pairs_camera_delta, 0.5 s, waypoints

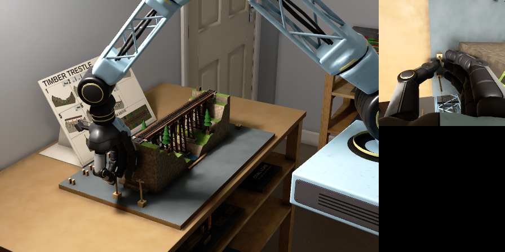R -203 132 1487, 9 84 53, 50 -50 71, 10, tips 0 -18 176, 30 16 178, 0 16 178, -30 16 178. Base. Camera 834, -1 -91 -42

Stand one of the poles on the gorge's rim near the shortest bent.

position x=+0 y=+0 z=+0 rotation rx=+0.5 ry=-0.5 rz=-0.2 grip=-10 thumb thumb_x=+0 thumb_y=+3 thumb_z=+0 index index_x=+0 index_y=-9 index_z=+0 middle middle_x=+0 middle_y=-5 middle_z=+0 ring ring_x=+0 ring_y=-9 ring_z=+0 | base forward=+0 left=+0 turn_left=+0.0
